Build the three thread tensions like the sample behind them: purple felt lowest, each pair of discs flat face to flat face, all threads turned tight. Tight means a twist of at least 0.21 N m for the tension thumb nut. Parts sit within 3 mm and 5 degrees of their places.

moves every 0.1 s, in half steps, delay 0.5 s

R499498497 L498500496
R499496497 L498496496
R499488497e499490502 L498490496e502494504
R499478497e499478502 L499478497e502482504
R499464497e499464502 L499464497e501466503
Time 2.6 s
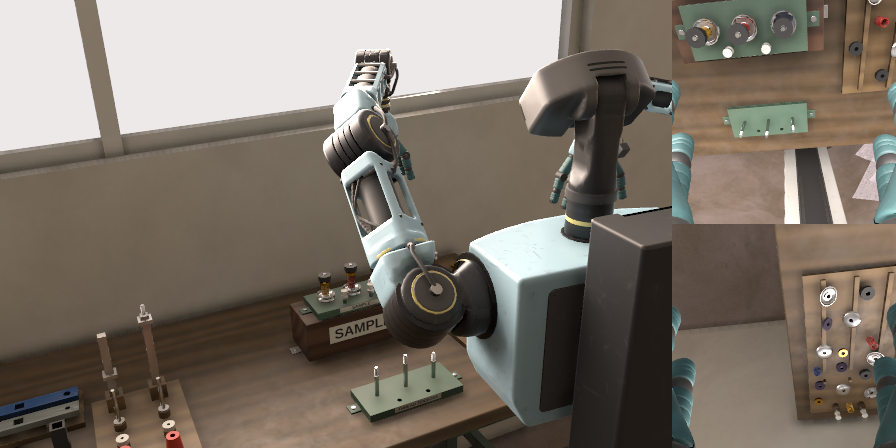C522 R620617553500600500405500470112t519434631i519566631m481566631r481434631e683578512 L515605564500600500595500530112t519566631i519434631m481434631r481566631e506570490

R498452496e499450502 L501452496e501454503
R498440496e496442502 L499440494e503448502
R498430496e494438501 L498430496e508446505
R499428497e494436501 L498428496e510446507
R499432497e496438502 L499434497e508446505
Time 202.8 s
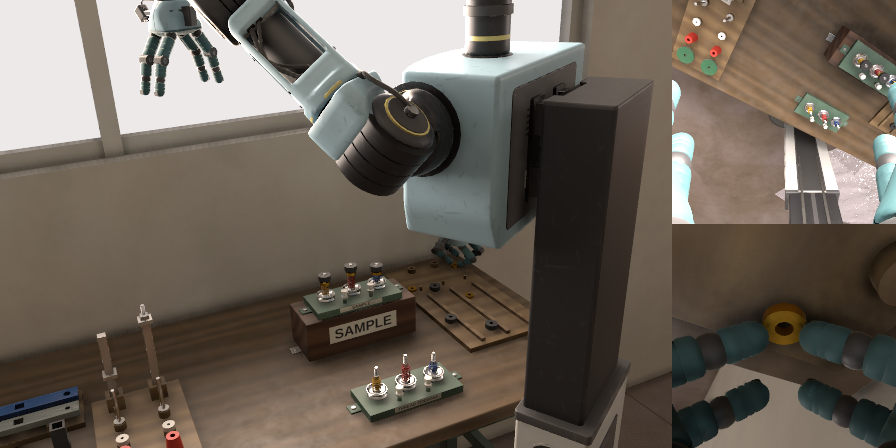C522 R572695641515597519422500562013t519486609i519515609m481515609r481484608e596591581 L431546528500600500559500580112t519566631i519434631m481434631r481566631e467511463

R501456498
R501442496t500502499m500499499r500501499
R501440496m500499499
R501450496t500503499i500496497m500498499r500502499
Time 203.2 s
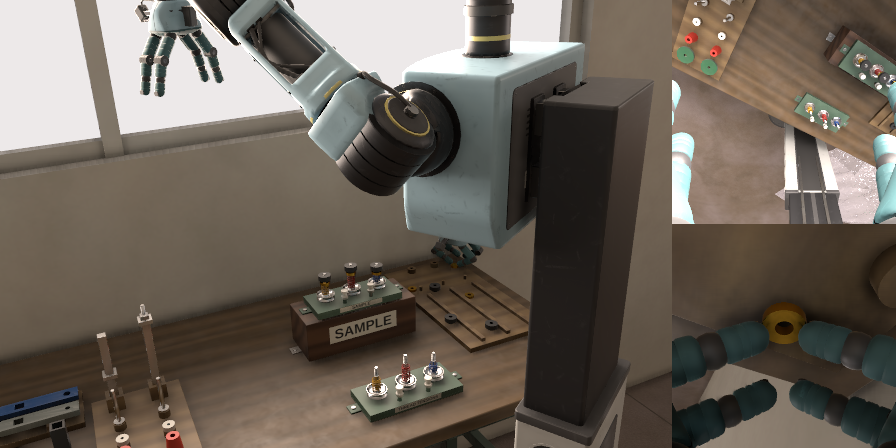C522 R572695641515597519420500561013t519486609i519515609m481511609r481488609e596591581 L431546528500600500559500580112t519566631i519434631m481434631r481566631e467511463

R499468497t500503498i500495497m500498499
R499482497m500498499r500502499
Rt500504498i500494496m500498499r500502499
hold
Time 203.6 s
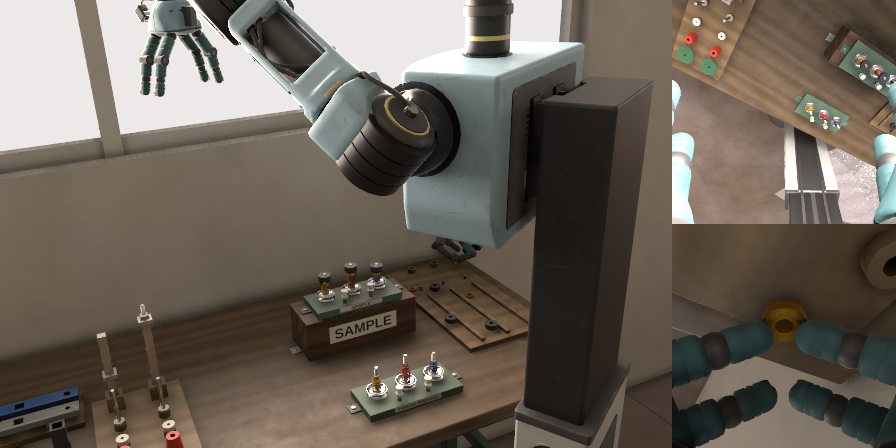C522 R572690641515597519420500560010t519487609i519513609m481510608r481488608e600588582 L431546528500600500559500580112t519566631i519434631m481434631r481566631e467511463

hold
R499484490
R497470479
R490456453i500493496
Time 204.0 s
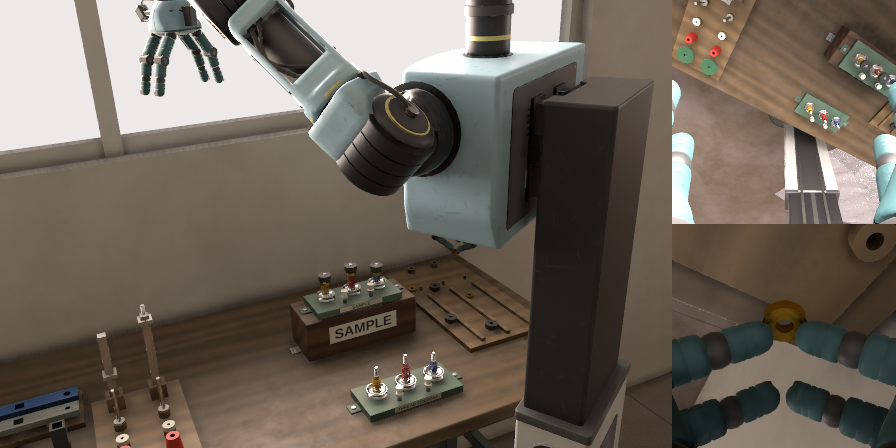C522 R572684641515597519420500560010t519487609i519513609m481508607r481490607e603583584 L431546528500600500559500580112t519566631i519434631m481434631r481566631e467511463

R482452421m500499499
R474458390t500505497i500493495r500502499
R470466370
R466476358499500502500
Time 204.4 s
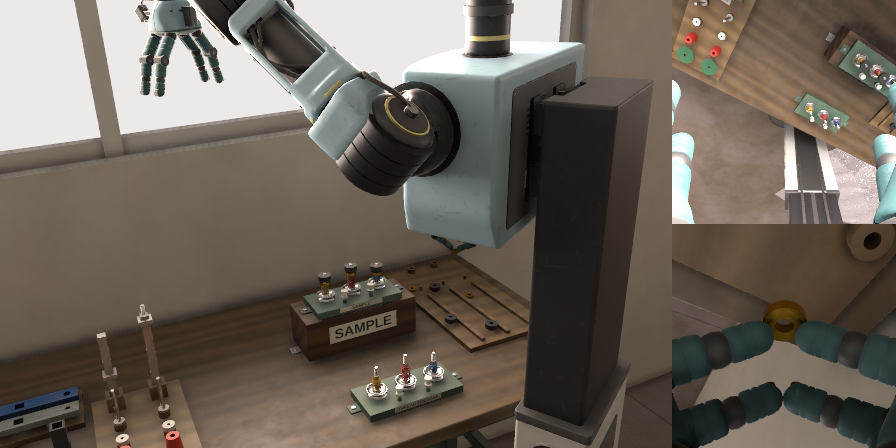C522 R572683641515597519420500560010t519488609i519513609m481507606r481491606e604583584 L431546528500600500559500580112t519566631i519434631m481434631r481566631e467511463

R464482354
R465488353
R465492350
R465494350
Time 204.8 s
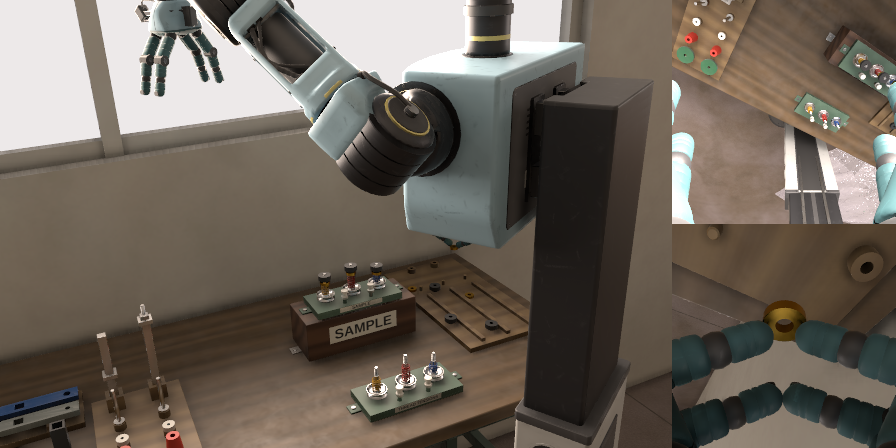C522 R570677632515597520420500560010t519488609i519513609m481507606r481492606e610576584 L431546528500600500559500580112t519566631i519434631m481434631r481566631e467511463

R464494352499500502500
R464494352e486538493
R465496353
R462496353
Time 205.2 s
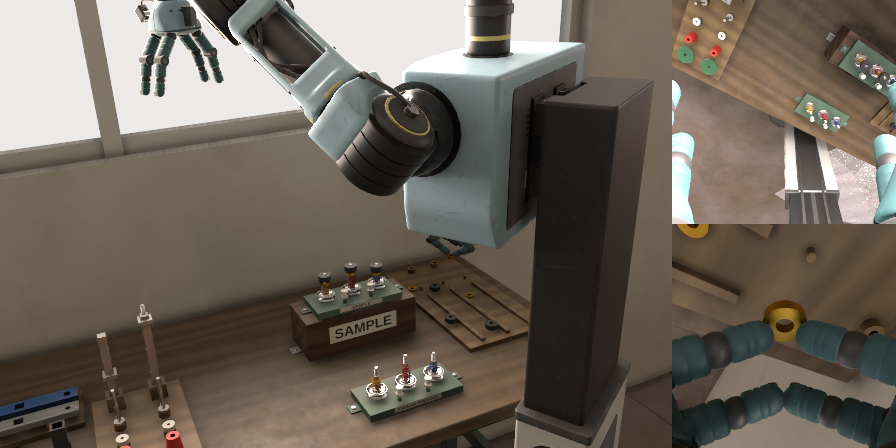C522 R564674610514597520420499560010t519488609i519513609m481507606r481492606e614572584 L431546528500600500559500580112t519566631i519434631m481434631r481566631e467511463

R462498353
R462496353499500502500
R465498353
R465498353
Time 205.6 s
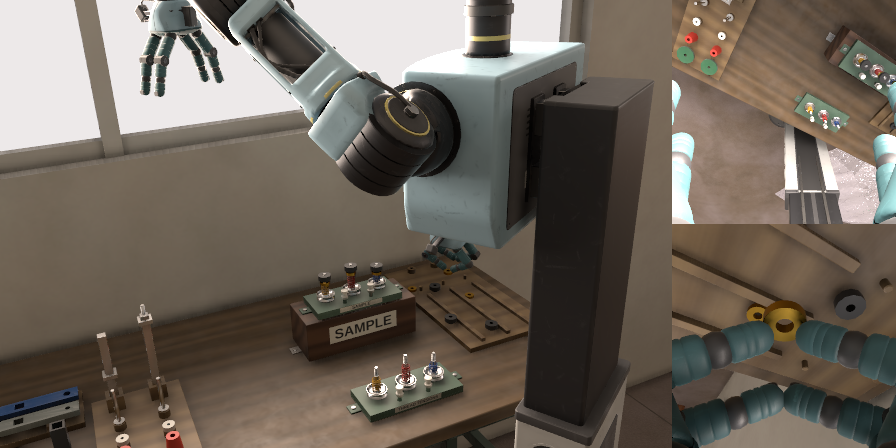C522 R559673587514597520420499560010t519488609i519513609m481507606r481493606e613575583 L431546528500600500559500580112t519566631i519434631m481434631r481566631e467511463

R465498353
R465498353
R464500354499498502500
R465504360
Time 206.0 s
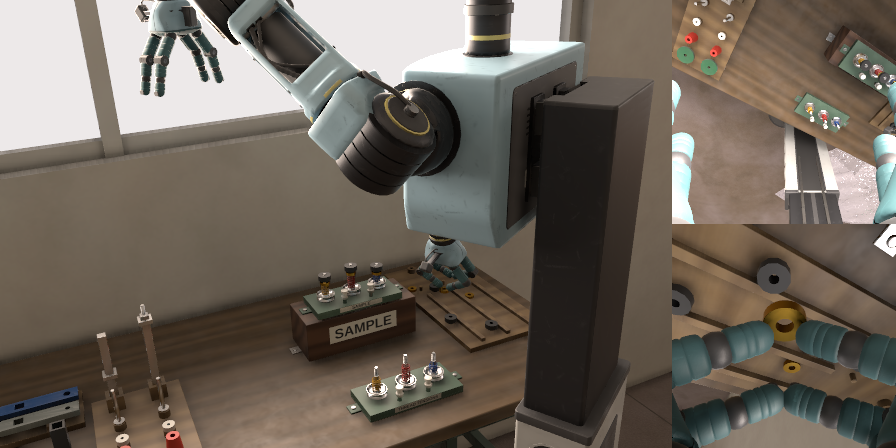C522 R553673565514597520420499560010t519488609i519513609m481507606r481493606e609586580 L431546528500600500559500580112t519566631i519434631m481434631r481566631e467511463

R469506372e442566428
R477510401
R484512430
R491510458
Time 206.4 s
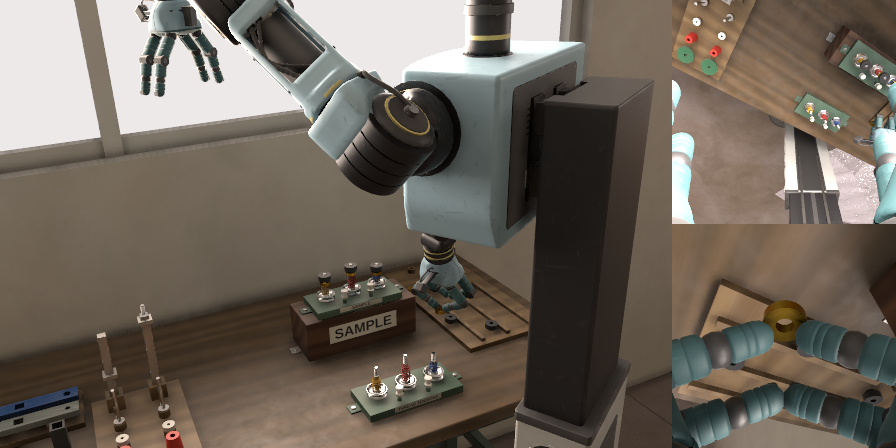C522 R548673542513597519420499560010t519488609i519513609m481507606r481493606e602600571 L431546528500600500559500580112t519566631i519434631m481434631r481566631e467511463

hold
hold
hold
hold
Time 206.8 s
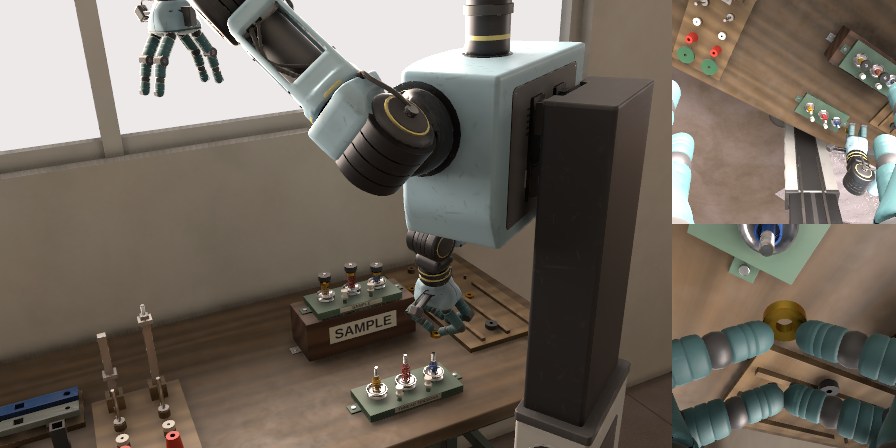C522 R543674522513597519419499559010t519488609i519513609m481507606r481493606e594611560 L431546527500600500559500580112t519566631i519434631m481434631r481566631e467511463

hold
hold
hold
R502500501
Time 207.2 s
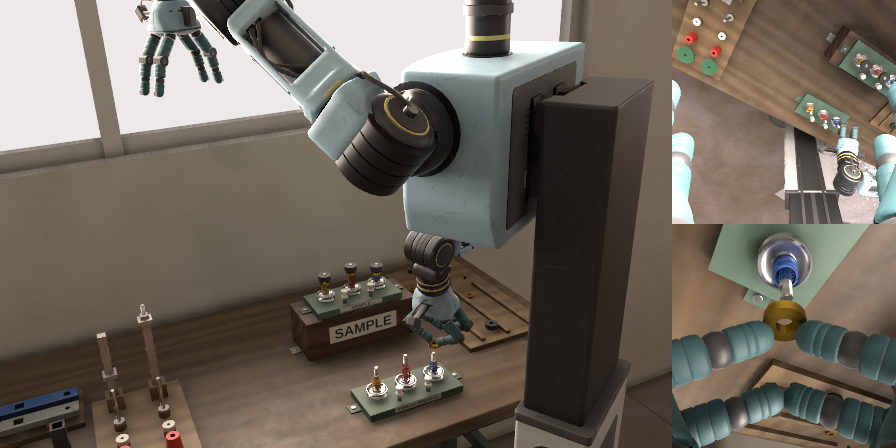C522 R541675517512597519419499559010t519488609i519513609m481507606r481493606e591614557 L431546528500600500559500580112t519566631i519434631m481434631r481566631e467511463

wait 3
R499510497
R498520499
R498526499
R500526500
R501528498
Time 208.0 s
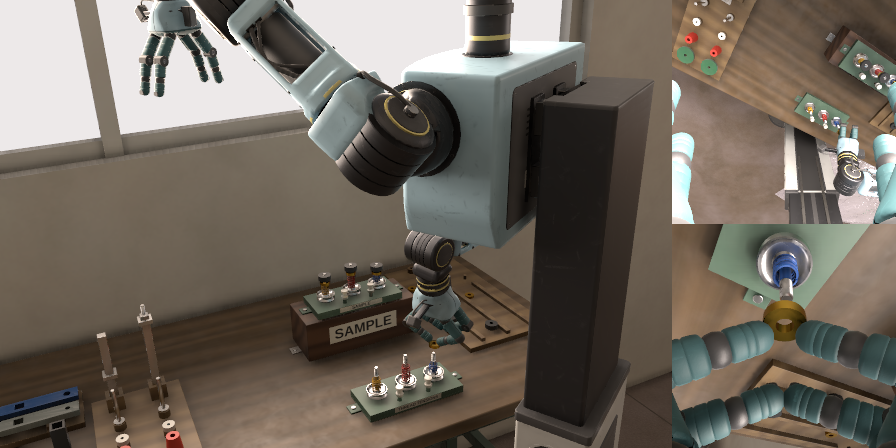C522 R541675518512597519419499559010t519488609i519513609m481507606r481493606e592613557 L431546528500600500559500580112t519566631i519434631m481434631r481566631e467511463

R501532498
R501532498
R501530498t500504498i500494496
R501520498t500501499i500498499r500500499
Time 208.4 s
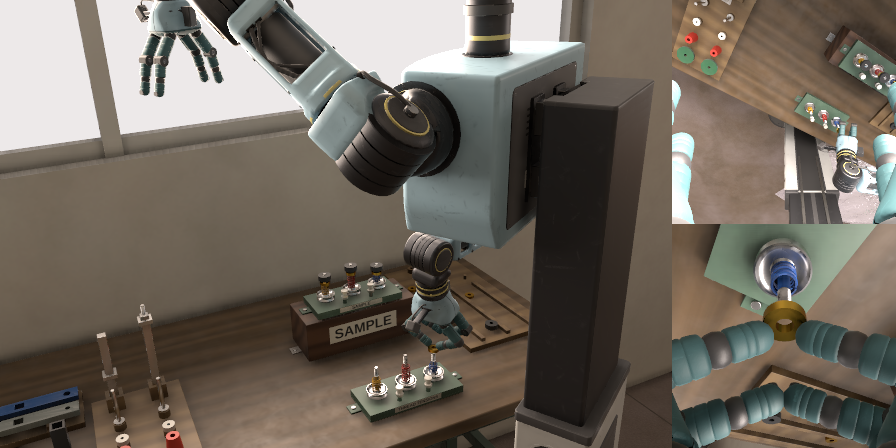C522 R541678518512597519419499559010t519488609i519513609m481507606r481493606e591614556 L431546528500600500559500580112t519566631i519434631m481434631r481566631e467511463

Rt500499500i500501500m500501500r500499500
Rt500496500i500504500m500503500r500497500
Rt500494500i500506500m500506500r500495500
Ri500505500m500509502r500492502
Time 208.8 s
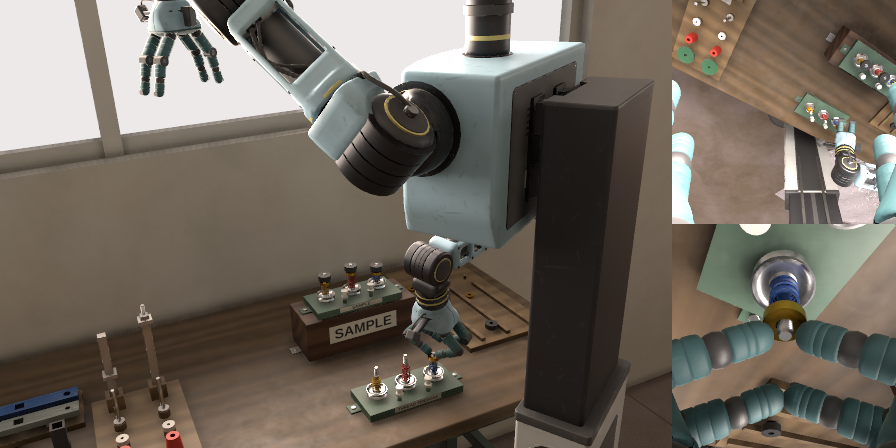C522 R541683518513597519419499559010t519488609i519513609m481507606r481493606e591614555 L431546528500600500559500580112t519566631i519434631m481434631r481566631e467511463

Rm500508503r500492503
Ri500501500m500506503
Rm500504502r500496502
hold
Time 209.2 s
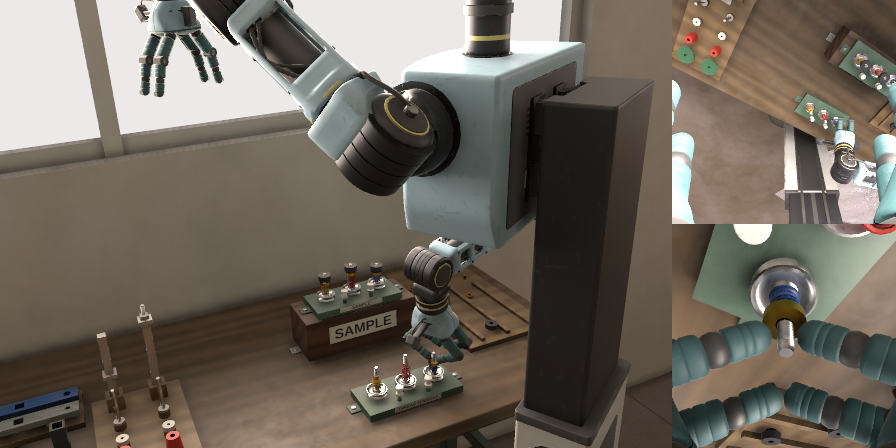C522 R541685518512597519419499559013t519485609i519515609m481508606r481491606e591615555 L431546528500600500559500580112t519566631i519434631m481434631r481566631e467511463

hold
R502484501
R506470506
R513456528500504500500
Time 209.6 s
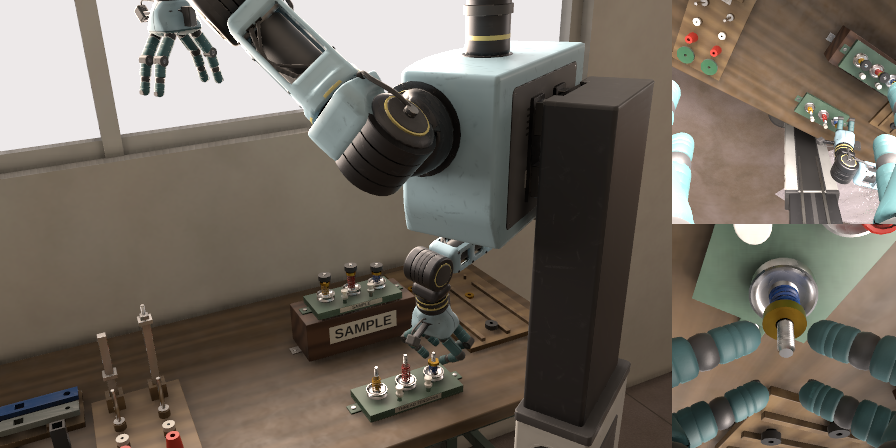C522 R541685518512597519419499559021t519481609i519519609m481517609r481483608e591615555 L431546528500600500559500580112t519566631i519434631m481434631r481566631e467511463

R524450551501506498500
R535458581502512497500e541454561
R545470606502518497500
R550484621505522496500
R552492628505526496500
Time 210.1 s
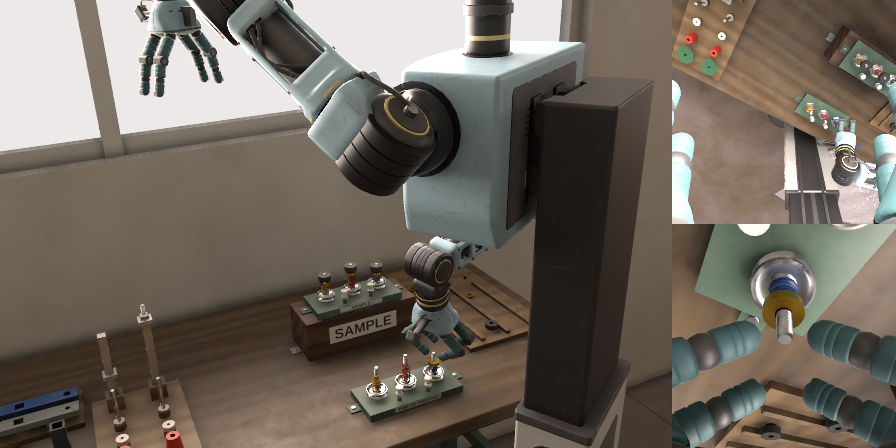C522 R541683518512597519419499559021t519481609i519519609m481518609r481482609e591614555 L431546528500600500559500580112t519566631i519434631m481434631r481566631e467511463

R554500629505528496500
R554504629503530495500
R554506629503532495500
R553508631504532493500
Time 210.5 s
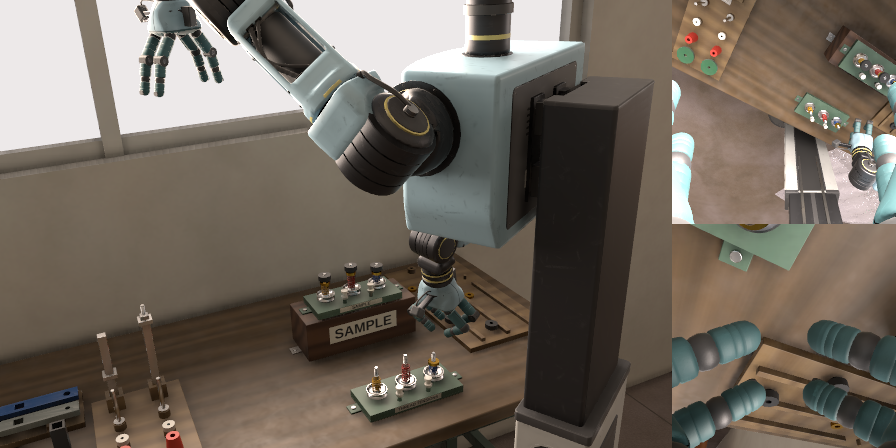C522 R546676531515597518424499564021t519481609i519519609m481518609r481482609e597608563 L431546528500600500559500580112t519566631i519434631m481434631r481566631e467511463

R555508632506532494500
R553510631506530494500
R554510629503528495500
R553510626503526495500
